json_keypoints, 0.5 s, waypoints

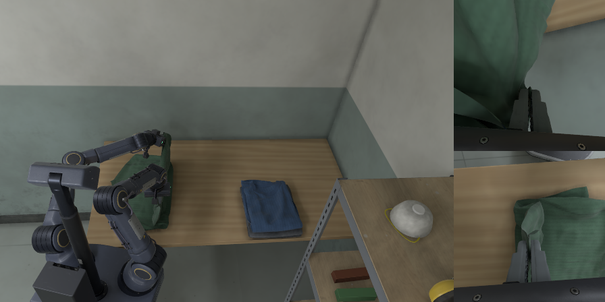R 383 -125 221, 13 5 -99, -32 95 0, 4. L 793 -17 234, 82 -25 -51, 29 96 0, 3. Base. Camera -625 -537 1603, 71 9 -70, 20 -98 8
{"right": {"points": [367.7, -130.5, 340.1, 387.3, -136.3, 221.2, 379.7, -113.7, 221.3]}, "left": {"points": [694.0, 12.9, 295.4, 796.0, -5.7, 234.0, 789.5, -27.4, 234.0]}, "base": [0.0, 0.0, 0.000]}

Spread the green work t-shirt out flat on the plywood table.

{"right": {"points": [371.6, -134.8, 268.5, 387.9, -139.6, 149.3, 381.4, -120.6, 149.3]}, "left": {"points": [702.9, 4.3, 227.7, 799.7, -14.7, 158.7, 793.9, -33.8, 158.7]}}
